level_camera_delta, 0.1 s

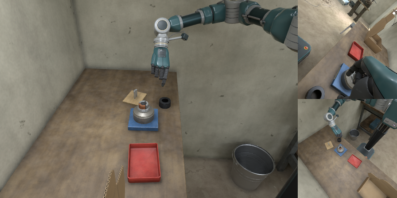R 65 470 794, -4 100 1, 1 1 -100, 32, tips 15 15 124, 15 79 125, 6 43 75, -10 40 66, -21 39 59. Base. Camera 1486, 0 59 81, 100 -1 0

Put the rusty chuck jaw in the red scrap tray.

R484500481500518504486t500510500i500488500m500500501r500501499l500500500 B500500500
